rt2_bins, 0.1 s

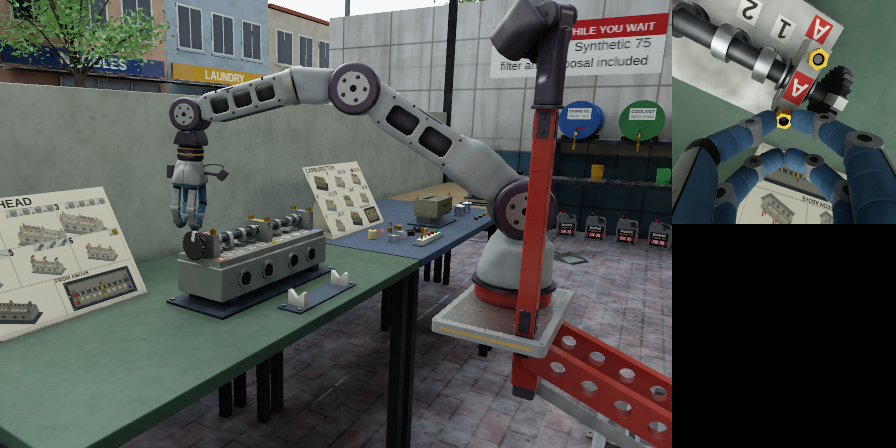R 971 299 201, 6 3 -100, -49 87 0, 9, tips 18 -12 146, 18 13 146, -18 6 144, -18 -7 144. Base. Camera 56 1088 441, 53 -83 -20, -84 -54 2

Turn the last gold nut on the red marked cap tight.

0 128 125 128 128 128 86 255 128 128 128 128 128 128 128 128 128 128 128 128 128 128 128
